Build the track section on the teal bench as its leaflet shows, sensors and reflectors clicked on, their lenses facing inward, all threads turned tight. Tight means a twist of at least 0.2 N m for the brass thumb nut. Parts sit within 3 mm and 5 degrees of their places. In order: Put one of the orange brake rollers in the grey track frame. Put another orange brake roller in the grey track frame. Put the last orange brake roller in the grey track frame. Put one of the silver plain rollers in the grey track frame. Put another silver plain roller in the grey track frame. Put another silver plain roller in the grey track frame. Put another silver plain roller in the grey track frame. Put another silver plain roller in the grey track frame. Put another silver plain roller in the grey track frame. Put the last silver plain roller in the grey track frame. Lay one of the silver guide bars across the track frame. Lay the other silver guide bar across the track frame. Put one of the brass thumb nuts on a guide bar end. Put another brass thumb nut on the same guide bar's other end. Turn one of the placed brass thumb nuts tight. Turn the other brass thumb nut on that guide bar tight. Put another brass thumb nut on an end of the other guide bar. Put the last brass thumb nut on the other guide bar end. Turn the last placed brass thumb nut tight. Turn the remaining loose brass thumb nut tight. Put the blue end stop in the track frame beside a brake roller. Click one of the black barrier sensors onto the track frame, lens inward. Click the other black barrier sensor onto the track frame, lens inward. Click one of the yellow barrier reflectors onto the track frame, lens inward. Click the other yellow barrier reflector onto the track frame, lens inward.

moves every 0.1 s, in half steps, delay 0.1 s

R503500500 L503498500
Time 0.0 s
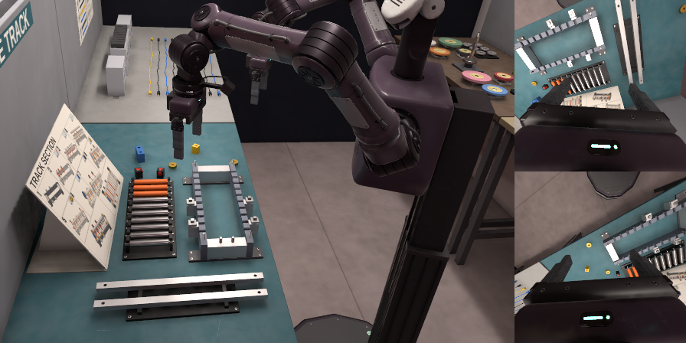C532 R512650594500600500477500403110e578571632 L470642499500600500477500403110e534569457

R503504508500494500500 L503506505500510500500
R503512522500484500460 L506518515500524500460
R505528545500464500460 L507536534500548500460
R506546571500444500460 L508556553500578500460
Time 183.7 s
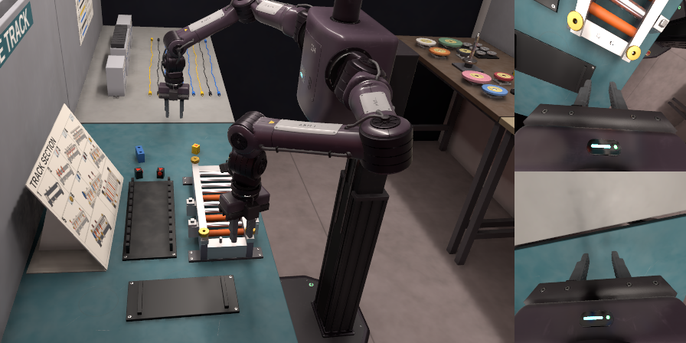C532 R436715678500600500600500506042e500607689 L504694481499600500587501550033e568605448

B502512534
B502517550
B503520559
B503521562
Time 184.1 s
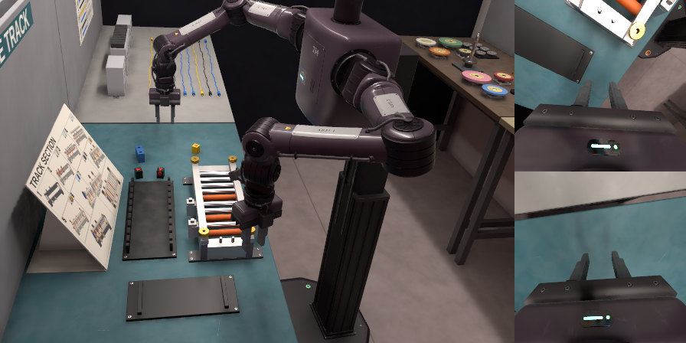C532 R426715655500600499598500518042e486607670 L517694468500600499580501560033e587605441

L504498499500500500500 B503521559
B502517550
B501512537
B501506519
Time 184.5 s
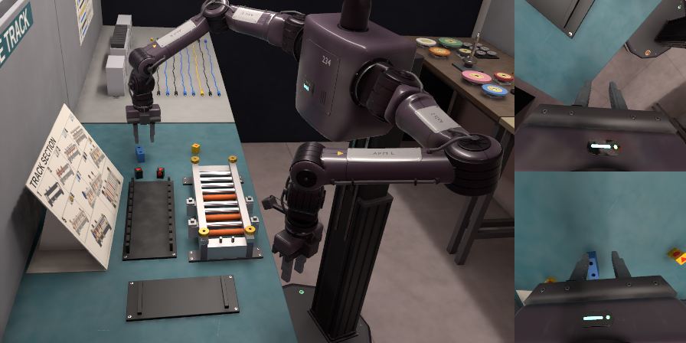C532 R416714619500600500594500534042e474607648 L538695449499600500569500572033e609605436

L499496508
hold
hold
hold
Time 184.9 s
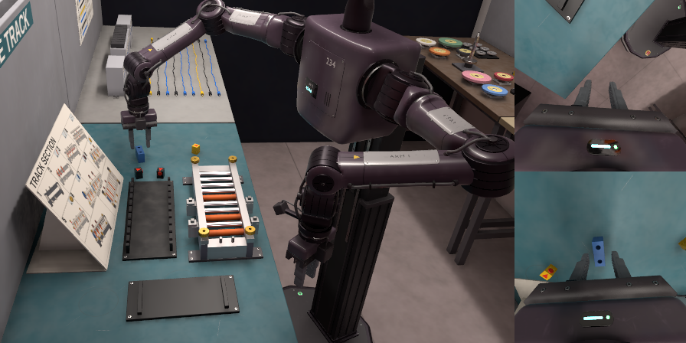C532 R416715616500600500593500536042e473607646 L540694449500600500568501573033e610605436

hold
hold
hold
hold
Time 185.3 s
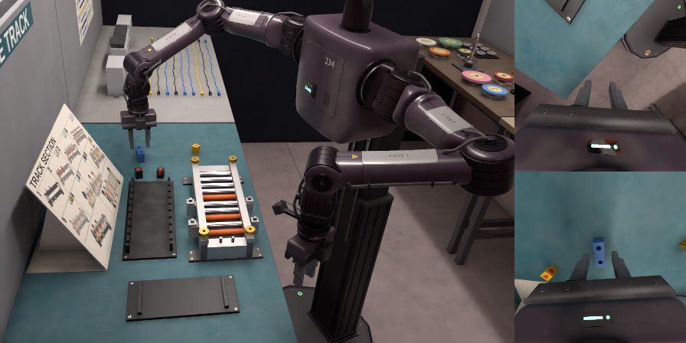C532 R416714616500600500593500536042e473607646 L540694449500600500568500574033e610605436

R501504502
R500522497
R503538493500498500460
R504534495500498500460
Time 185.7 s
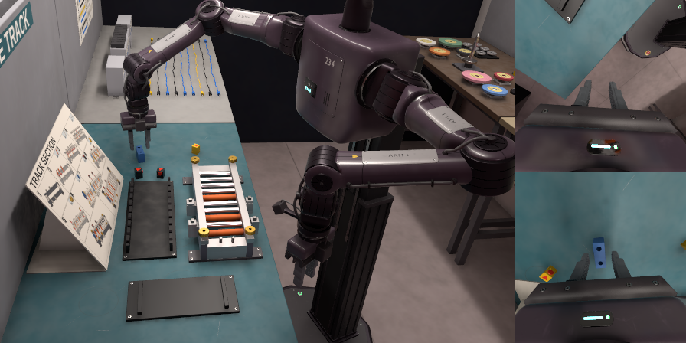C532 R415718616500600500593500536042e472609644 L540694449500600500568501573033e610605436

R502522499500500500460
hold
R503500500500500500464
R503498500
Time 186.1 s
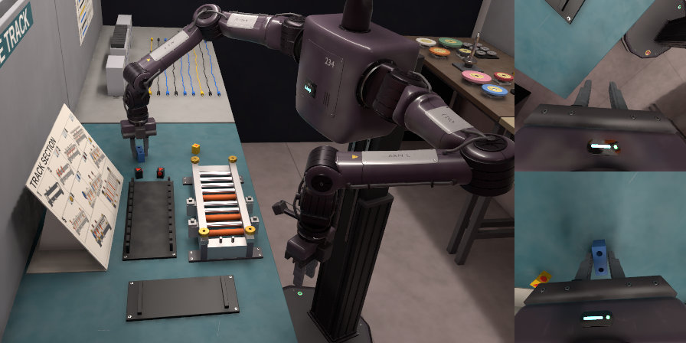C532 R415722615500600500593500536022e471611643 L540694449500600500568500573033e610605436

hold
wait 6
R502496503
hold
hold
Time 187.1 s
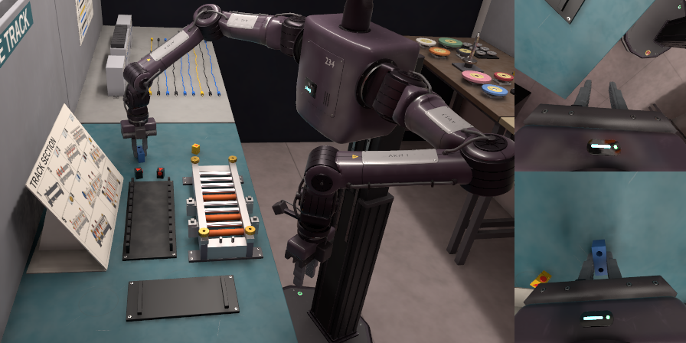C532 R415722616500600500593500536021e472611643 L540694449500600500568500573033e610605436

hold
R503482498
R507464493501496502500
R524448471500488500500
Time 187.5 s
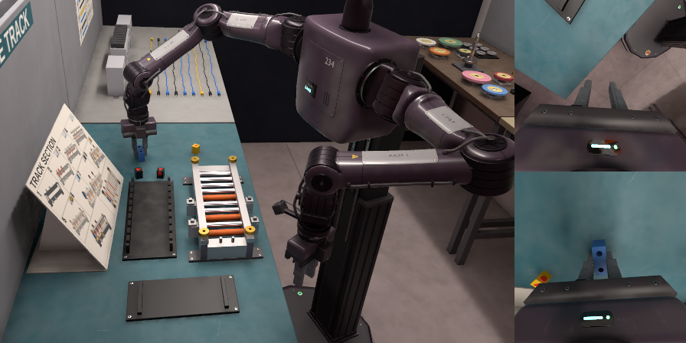C532 R415720615500600500593500537021e472609645 L540694449500600500568500573033e610605436

R543442443500482500500
R558454420500474500500
R570470404500468500500e492482481
R572478398500466500500e484482470
